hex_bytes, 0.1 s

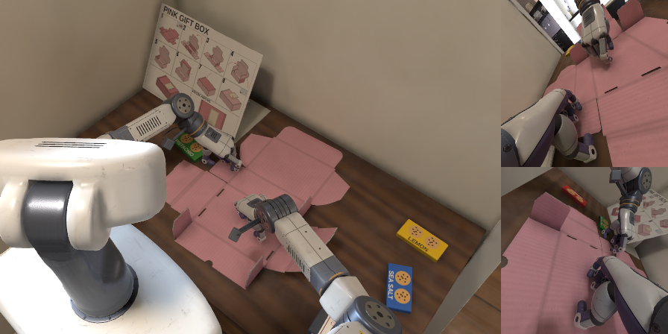R -15 1107 663, 1 100 1, -52 0 85, 30, tips 13 16 107, 16 78 107, 6 44 74, -10 40 66, -21 39 59. L -90 1106 856, 12 99 -4, -92 13 38, 31, tips 16 -15 107, 16 -79 108, 6 -44 74, -10 -40 66, -21 -39 60. Base. Camera 1866, -1 79 61, 100 1 0

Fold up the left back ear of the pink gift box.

800800800800800800A8E80080080080080080080080080080080080080080080080A7E07F58538047FDADD800800800800800800800800800800800800800800800800800800
